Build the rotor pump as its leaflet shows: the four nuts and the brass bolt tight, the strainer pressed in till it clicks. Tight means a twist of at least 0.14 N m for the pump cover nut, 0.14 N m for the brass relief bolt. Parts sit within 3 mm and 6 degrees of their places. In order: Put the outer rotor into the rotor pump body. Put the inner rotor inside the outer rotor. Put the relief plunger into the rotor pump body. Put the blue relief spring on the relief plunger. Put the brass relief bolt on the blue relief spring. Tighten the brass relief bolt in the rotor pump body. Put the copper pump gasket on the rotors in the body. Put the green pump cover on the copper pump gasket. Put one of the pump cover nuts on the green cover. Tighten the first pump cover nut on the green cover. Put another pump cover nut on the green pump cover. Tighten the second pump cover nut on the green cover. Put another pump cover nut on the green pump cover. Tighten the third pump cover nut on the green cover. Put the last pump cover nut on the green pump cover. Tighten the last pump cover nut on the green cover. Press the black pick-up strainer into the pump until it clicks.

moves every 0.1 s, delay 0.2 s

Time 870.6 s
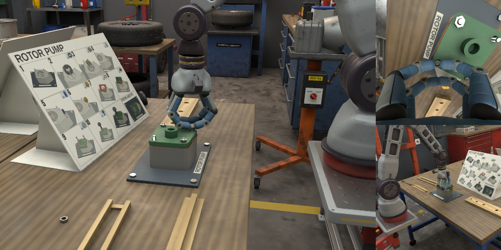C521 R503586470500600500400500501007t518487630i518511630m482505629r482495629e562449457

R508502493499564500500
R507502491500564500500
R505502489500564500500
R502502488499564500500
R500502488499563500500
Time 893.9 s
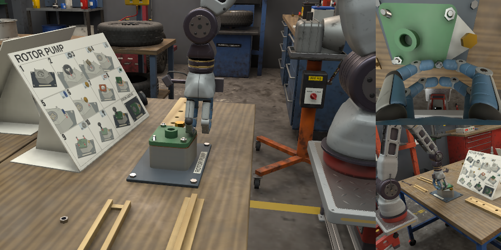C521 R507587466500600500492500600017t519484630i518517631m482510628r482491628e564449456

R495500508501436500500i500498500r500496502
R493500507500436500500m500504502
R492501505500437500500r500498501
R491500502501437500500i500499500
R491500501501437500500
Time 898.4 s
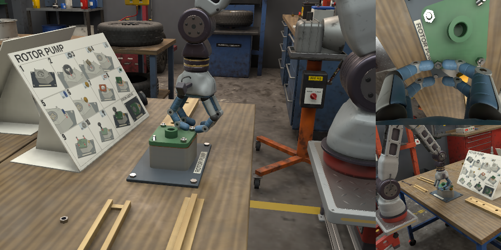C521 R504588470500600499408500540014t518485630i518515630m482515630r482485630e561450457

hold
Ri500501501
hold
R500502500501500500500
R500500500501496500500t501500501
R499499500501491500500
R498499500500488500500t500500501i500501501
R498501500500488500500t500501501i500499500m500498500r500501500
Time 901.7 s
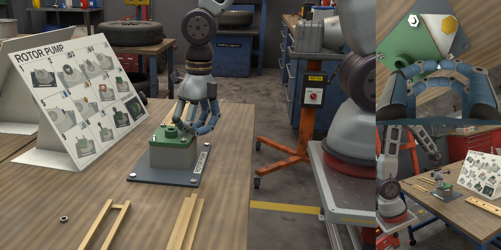C521 R505588462499600500578501562003t519492629i518511630m482504629r482497628e562449454

Rt500509495i500484491m500486491r500513492
Rt500503498i500494497m500494497r500506497
R501500498t500500499i500499500m500499499r500502499
Rt500499500i500499500r500501499
R500500498t500499500i500499500m500499498r500501499
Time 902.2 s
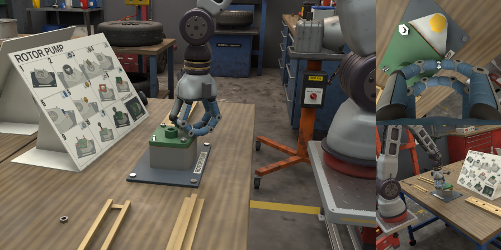C521 R505587462500600500587500548005t519491629i518512631m482507631r482495630e562449454

Rt500498500i500500499r500501499
Rt500496500i500502500m500501499r500499499
Rt500494500i500504499m500505499r500493499
Rt499496501i500504500m500507500r500492501
Ri500504500r500493501
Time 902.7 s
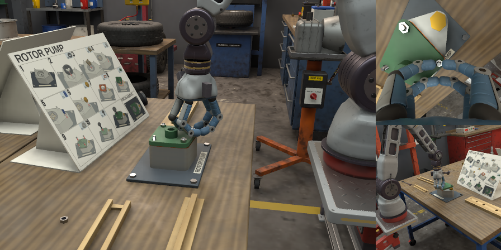C521 R505587461500600500587500549014t519486630i518516630m482510630r482491629e562449454

Ri500500501r500496501
R500501500500500500500i500498500
Ri500497500
R501502500500495500500
R502502501500487499500
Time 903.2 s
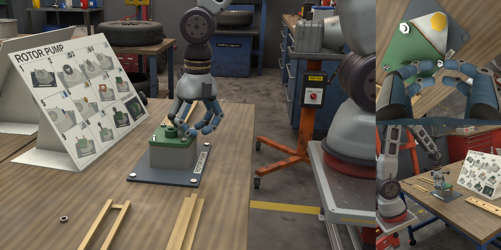C521 R505587462499600500587501549015t518485630i518516631m482515631r482486630e563449454

R504502503500474499500
R505502504501459499500
R505502506501448499500
R503500507501445499500
R502500508501445500500
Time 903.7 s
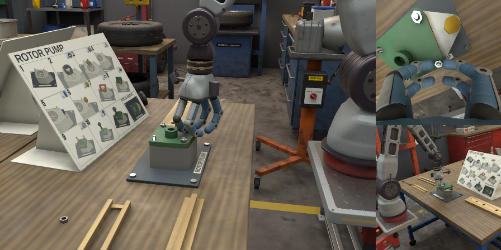C521 R507587463500600500551500586015t518485631i518516631m482515631r482485630e563449455

R501500508501445500500
R499500508501445500500
R497500508500445500500
R496500508500445500500
R495501507501445500500
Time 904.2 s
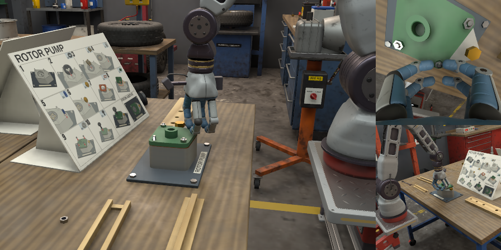C521 R507587467500600500458500591015t518485631i518516631m482515631r482485630e563449456

R496501505501457500500t500503500i500496500m500497500r500503500
R498502502500477500500t500505500i500495500m500495500r500504500
Ri500495500m500495500r500504500
Rt500504500i500495500m500495500r500504500
R500502500501500499500t500499500i500499500m500495500r500504500
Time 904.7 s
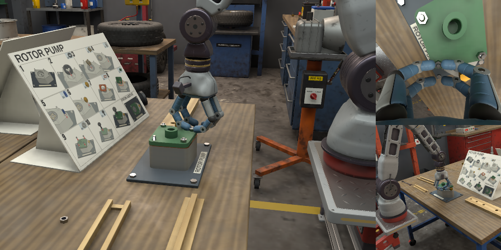C521 R505588469500600499414500552008t518488631i518512631m482510631r482489630e562449457

Rm500495500r500504501
R500502499500505500500m500496500r500505501
R501501498500513500500t500504499i500494498m500495497r500504497
R503501496500528500500t500511494i500483491m500485489r500515489
R505502494500546500500t500517489i500475482m500477480r500523480
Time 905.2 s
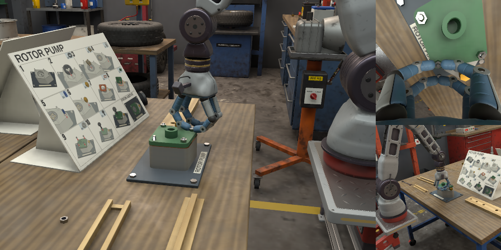C521 R505588469500600500421500561007t518488630i518511630m482505630r482494630e562449457

R505501492500558500500t500518488i500474480m500475479r500525479
R504501492499563500500i500473479m500478484r500522484
R502502492499557500500t501513493m500479487
R502502494500545500500i500472477
R502502495500535499500t500514493m500479486
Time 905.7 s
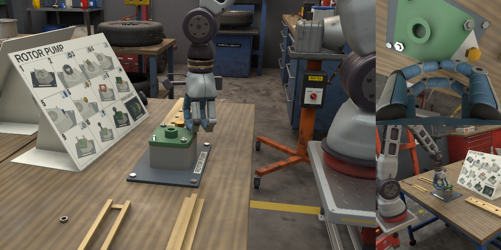C521 R507587465499600500496500600002t518493626i518511631m482502626r482495627e563449456

R502503495499532499500t500514492m500479485r500523483
R502503495499531499500
R502503495499531499500r500524481
R502503495499531499500
R501504495500531499500
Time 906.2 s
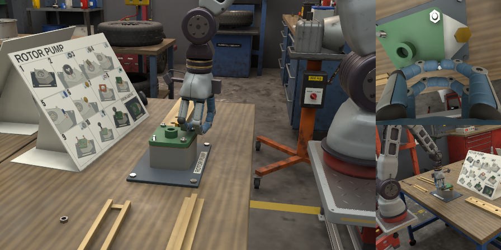C521 R506587464499600500550501587002t519493627i518511631m482502627r482495629e563449455

R500504495500530499500
R500504495499530499500t499511493i500476482m500481486r500521484
R500504495499524499500
R502504496499514499500t500512493i500475481m500480485r500522483
Rt500506497i500486492m500488493r500513492
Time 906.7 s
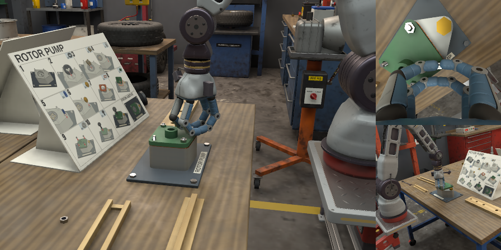C521 R504587463499600500585501552002t518493627i518511631m482503628r482494630e562449454

R503503496t501500500i500499500m500499500r500501500
R503503496500500499500i500501500r500501500
R503502496t500499500m500500499r500501499
Rt500498500i500501500m500500499r500501498
Rt500497500i500501500m500501499r500500498
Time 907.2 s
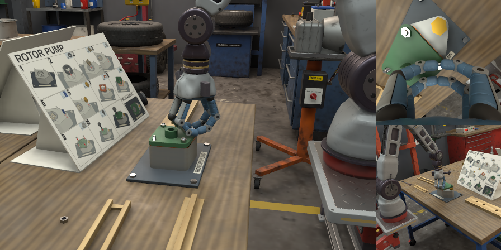C521 R504587463500600500587500549003t519493627i518512631m482505629r482492631e562449454

Rt500493502i500505500m500504500r500497499
Rt500491504i500505500m500509501r500494500
Rt500492504i500505500
Rt500498502m500506501
Rt500501501m500503501
R502501498500499500500i500499500r500499500
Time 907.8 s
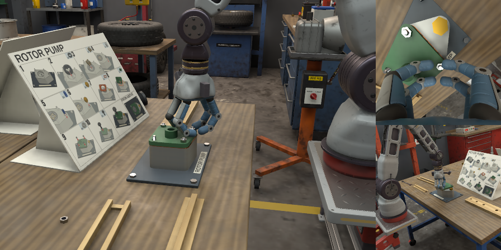C521 R504587462500600500587500549018t519483630i518517631m482513630r482486631e562449454

R504501498500492500500i500497500
R506501497501483499500
R507501499501475499500
R504501502501470499500
R503501504501468500500
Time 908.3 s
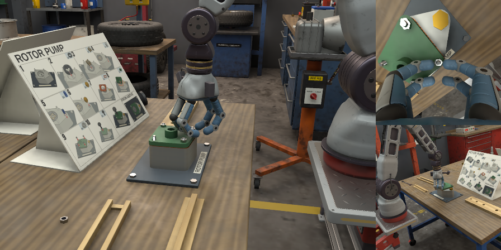C521 R506587461500600500579500561013t519486630i518515631m482515630r482485631e563448454

R503501504500468500500t500501500i500498500m500499500r500502500
R502501503500478500500t500505500i500499500m500496500r500505500
Rm500495500r500505500
Rt500504500r500505500
Rt500503500m500495500r500505500
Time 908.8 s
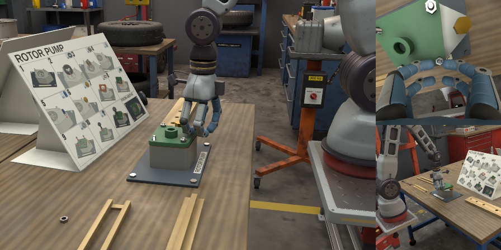C521 R508588463500600500543500590011t519488630i518515631m482512630r482488631e564448454

Rt500503500m500495500r500505500
Rt500504500m500495500r500505500
Ri500499500
Rt500502499i500495498m500496498r500505497
Rt500509493i500483491m500485489r500516488
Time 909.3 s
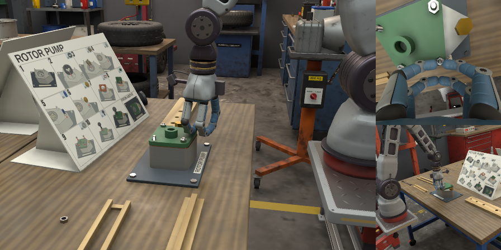C521 R508587463500600500543500590008t519492631i518516631m482506631r482494631e564448454

Rt500516488i500474483m500476481r500524480
Rt500518485i500472479m500475478r500525478
R499501500500501500500i500472480m500476480r500524479
R498501499500511500500
R497501497500522500500
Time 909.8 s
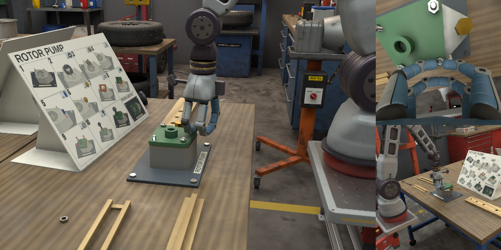C521 R508587463500600500543500590006t519492631i518515630m482504629r482497629e564448454

R496501496499530500500
R496501497499532499500
R496501498499532499500
R496501498500530500500
R496501500500521501500m500476481r500524480
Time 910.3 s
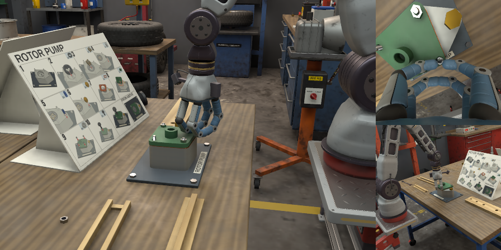C521 R507587460500600500579500562002t519493630i518511629m482503628r482497629e563449453

Rt500515489i500479486m500480486r500521485
R499500503t500506496i500491495m500491495r500509495
Rt500499500i500500501m500499500r500501500
R499499503i500501500m500499499r500501499
Rt500498500i500502500m500500499r500500499
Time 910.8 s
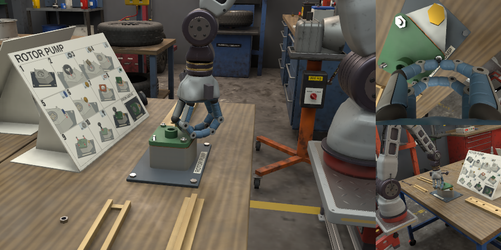C521 R506588460500600500589500546002t519492631i518511629m482505630r482496631e563449453

Rt500498500i500503500m500501498r500500498
Rt500497500i500504500m500502499r500498499
Rt500494500i500506501m500507500r500492500
R500499500500500500500m500506501
Rt500497500i500502501m500505501
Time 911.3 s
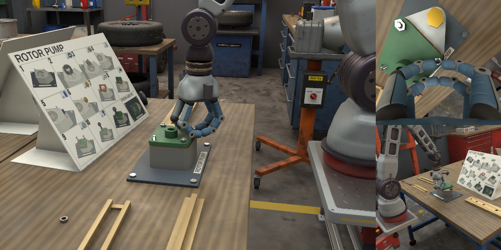C521 R506588461500600500589500546010t519489631i518515630m482508629r482493630e562449454

Ri500499500m500503501
Ri500498500
Ri500498500r500499500
Ri500498500
hold
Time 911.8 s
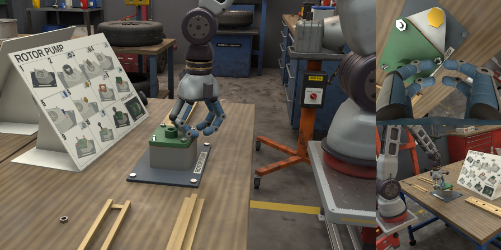C521 R506587461500600500589500546015t519485630i518516630m482515630r482485630e563449454

R500498500
R500487500
R500475500
R501469500
R501472500
R500483500
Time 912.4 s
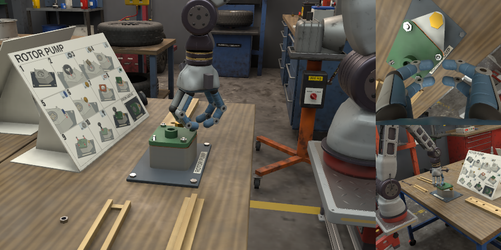C521 R506579461500600500589500546014t519485631i518515630m482515630r482485630e570446453

hold
R500500500
hold
B500498500
B500489500
B500474500
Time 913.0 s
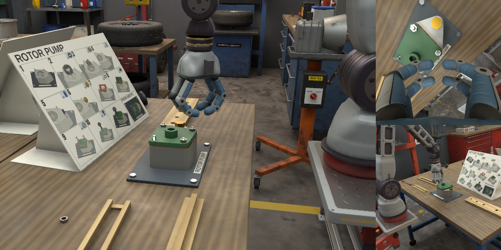C521 R506574461500600500589500546014t519485631i518515630m482515630r482485630e574445452

B500461500
B500456500
B500463500
B500479500
hold
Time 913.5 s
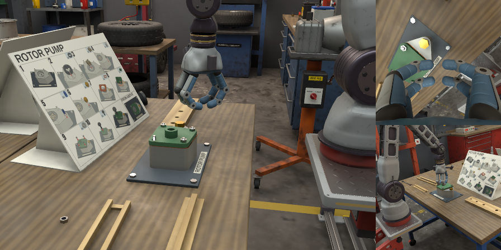C521 R509574478500600500589500546014t519485631i518515630m482515630r482485630e576445469

hold
hold
hold
hold
R495490492500490500500t500499500i500501500m500501500r500499500
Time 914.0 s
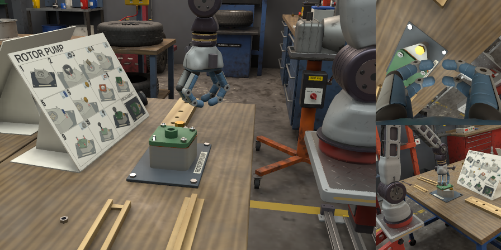C521 R509574479500600500589500546014t519485631i518515630m482515630r482485630e577445470

R489482483500478500500t500498500i500502500m500502500r500498500
R480489472500462500500
R474505465500451500500
R470514460500445500500
R468515460500443500500
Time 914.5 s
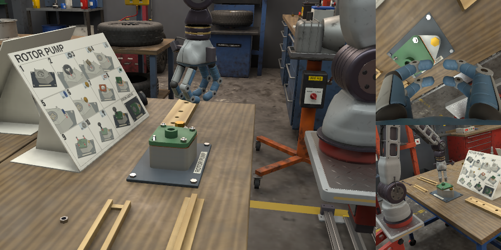C521 R502571469500600500558500582018t519483631i518517630m482516630r482483630e574446468

R466515461500443500500
R465515462500443500500
R463515461500444501500
R461515461500444501500
R460514460500444501500
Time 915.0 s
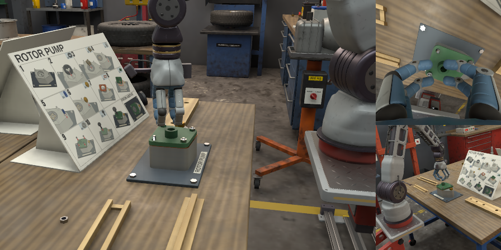C521 R483580447500600501453500588018t519483631i518517630m482517630r482483630e555454460

R459515459500443500500
R457515457500443500500
R457515456500443500500
R457514454499444500500
R457515452499444500500
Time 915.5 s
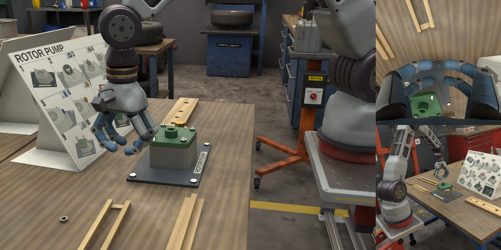C521 R461587425501600501400500508018t519483631i518517630m482517630r482483630e536467448

R457515450500443501500
R459516451500445501500
R468523462500457501500
R479528475499472501500
R490520487499486501500
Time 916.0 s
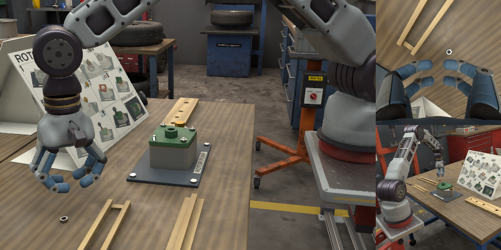C521 R443595404501600501427501432018t519483631i518517630m482517630r482483630e521488435

R497508495
hold
hold
R499504500500485500500
R498509498500470500500
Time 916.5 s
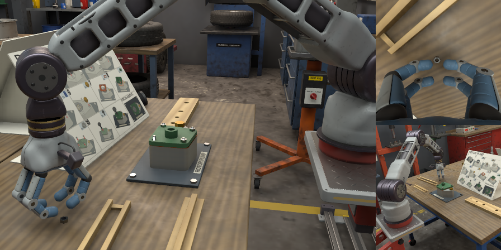C521 R441601400500600500436500423018t519483631i518517630m482517630r482483630e518493433

R498515498501472500500
R499517499500484500500t500503500i500499500m500498500r500501500
R499512500500493500500t500506500i500495500m500495500r500505500
hold
Rt500504500i500495500m500495500r500505500
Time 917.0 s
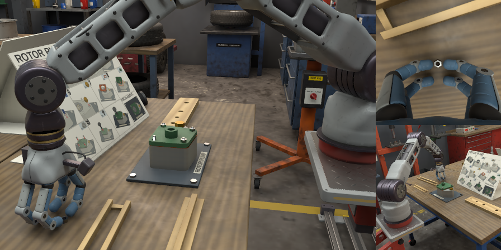C521 R440607400500600500466500406013t519486630i518515630m482515630r482485630e516497432

Rt500498500i500501500m500495500r500505500
Ri500501500m500495500r500505500
Rm500495500r500505500
Rm500495500r500505500
Rt500504499i500495498m500496498r500504498
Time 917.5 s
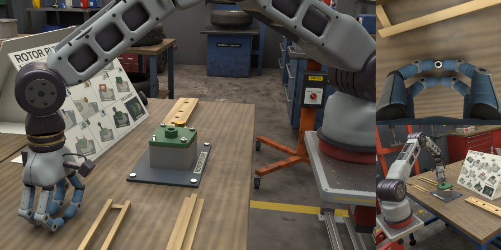C521 R440607400500600500466500406012t519486630i518514631m482507631r482492631e516497432

Rt500509495i500487493m500489492r500511492
Rt500514492i500481488m500483487r500517487
Ri500481488m500482487r500518487
Rt500513492i500480488
hold
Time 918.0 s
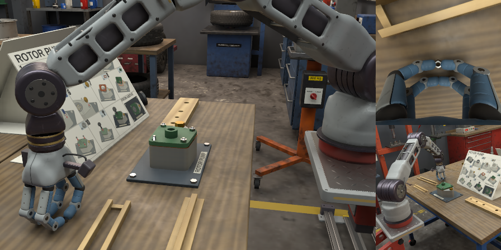C521 R440607400500600500466500406008t519489630i518512630m482506630r482494629e516497432

R500497500
R502492501500498500500t499513492
R509482510500487500500
R517475520500475500500
R524474530500464500500
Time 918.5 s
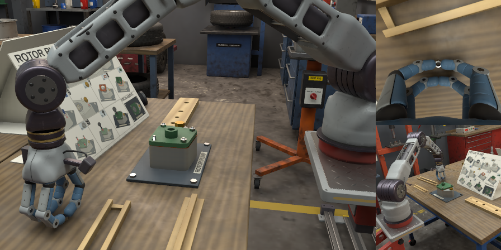C521 R442604401500600500472500404007t518489630i518512631m482505629r482494629e518494433

R530479535501457500500
R533481538501454500500
R535481538501453500500
R536481538501453500500
R537481538501453500500
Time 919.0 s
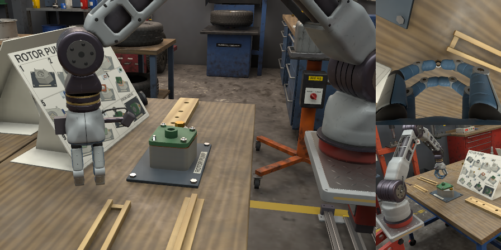C521 R456592419500600500544500410007t518489630i518512631m482505629r482495629e530474443

R537481539501453499500
R537482540501454499500
R536488538501457499500
R531494533501463500500
R519499520501477500500
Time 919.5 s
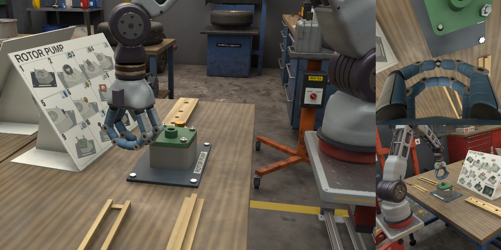C521 R475583438500600500595500469007t518489630i518512631m482505629r482495629e546459455

hold
hold
hold
hold
hold
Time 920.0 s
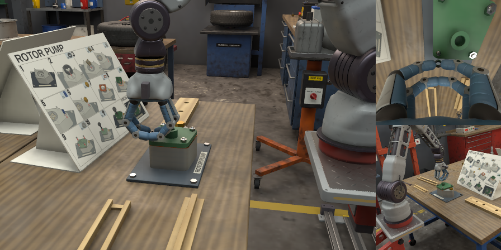C521 R480583444500600500599500489007t518489630i518512631m482505629r482495629e550457457

R500500504
R501500507
R502501509
R502502508
R501504506
R500506502
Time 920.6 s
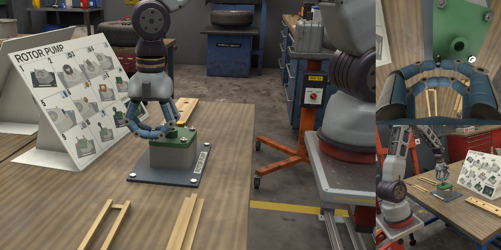C521 R480583447500600500599500489007t518489630i518512631m482505629r482495629e550456459

R500508500i499480486
R500507500500501500500
R498504500500508500500
R498502501500518499500t500512492i500484490m500483489r500516490
R497501501500532500500t500511494i500488494r500517490
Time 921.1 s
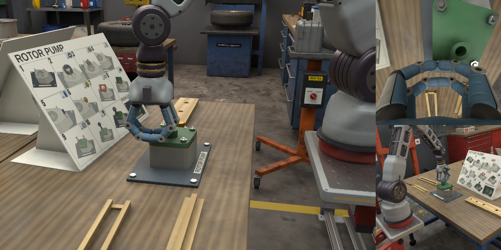C521 R480586447500600500598500482000t518492628i518504625m482504628r482496627e548458459

R496501503499544500500
R495501504499550500500m500481487
R496502505499552500500t501512493r500519488
R497502505500552500500i500487492r500519487
R498502506499552500500
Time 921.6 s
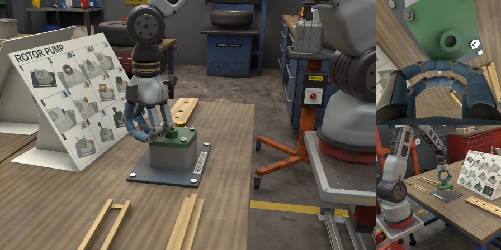C521 R477586449500600500564500423000t518492629i518503626m482505630r482495630e546458459

R499502506499552500500
R501502506499553500500
R502502506500553500500
R502502505500549500500
R502500502500532500500
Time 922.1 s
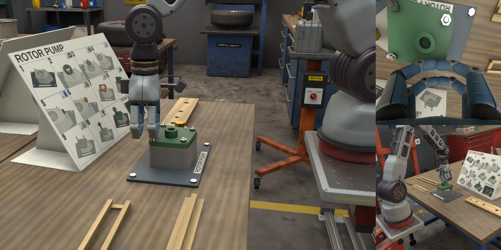C521 R477586453500600500480500402000t519491630i518503627m482505630r482495630e546458461

R501498499500514500500
R500498498m500479485
R499498498t499514491r500520486
hold
hold
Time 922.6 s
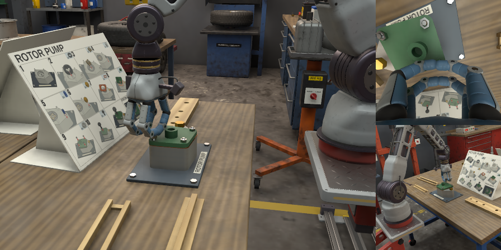C521 R478585454501600500453500412000t519491630i518502628m482505630r482495630e547458461

Ri500487490
hold
Rt501513492i500489492m500481487r500519488
Rt500506495i500497497m500492493r500508494
Rt500497499i500508501m500506498r500494499
Rt500493500i500513503m500512500r500488501
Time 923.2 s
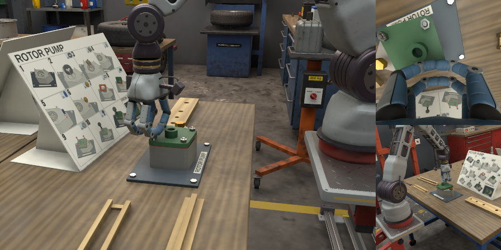C521 R478585454500600500453500412000t518491631i518502628m482505630r482495630e547458461

hold
hold
Rt500499500m500502501
hold
Rt500501500m500499500r500501500
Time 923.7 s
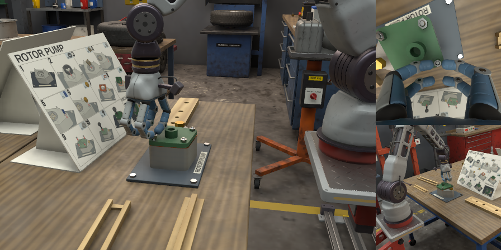C521 R477585453500600500453500412015t518484631i518515631m482517631r482484631e547458461

Rr500501500
hold
R500501500m500499500r500501500
R500502500
R499503500499496500500
R499502499499488500500
R498500497500477500500
R499499494501463501500
